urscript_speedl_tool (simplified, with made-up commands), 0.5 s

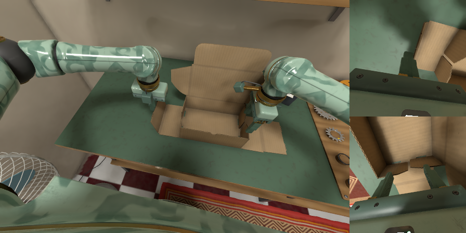R 265 443 277, -1 100 1, 18 0 98, 71. L -84 457 346, -2 100 1, 98 2 -19, 0. Base. Head 12 57. Camera 530, 0 83 55, 100 0 0

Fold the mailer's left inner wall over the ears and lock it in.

right: speedl(in_tool([0.000, 0.000, 0.000, 0.00, 0.00, 0.00]), a=5)
right: rq_move(88)
left: speedl(in_tool([-0.001, 0.088, -0.057, -0.31, 0.00, 0.00]), a=5)
left: rq_move(255)
set_base([0.000, 0.000, 0.000])
set_head([0.00, 0.00])
